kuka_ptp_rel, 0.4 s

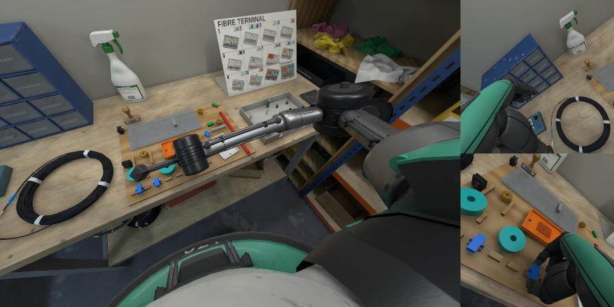R joints 74 29 -95 124 32 -87 91, 371 24 929, -1 1 -100, 99 13 -1, 10, tips 15 30 124, 15 65 125, 6 44 72, -10 40 64, -21 39 57. L joints 95 86 -42 117 89 -105 37, 361 378 1301, 0 -1 -100, -99 -16 0, 96, tips 15 12 123, 21 -106 124, 4 -106 125, -13 -107 122, -28 -104 102. Torso joints 319. Base. Head -18 52. Camera 95 -23 1365, 54 -19 -82, -30 -95 2

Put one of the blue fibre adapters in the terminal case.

R: PTP_REL {A1 1.05, A2 0.17, A3 1.87, A4 1.15, A5 2.11, A6 -1.54, A7 -0.73}
R: GRIP(0.0)
R: SET_thumb({thumb_x 0.6, thumb_y 1.9, thumb_z -0.6})
R: SET_index({index_x 0.6, index_y -2.0, index_z -0.6})
R: SET_middle({middle_x 0.1, middle_y 0.1, middle_z -2.6})
R: SET_ring({ring_x 0.1, ring_y 0.0, ring_z -3.1})
R: SET_little({little_x 0.7, little_y 1.0, little_z -1.5})
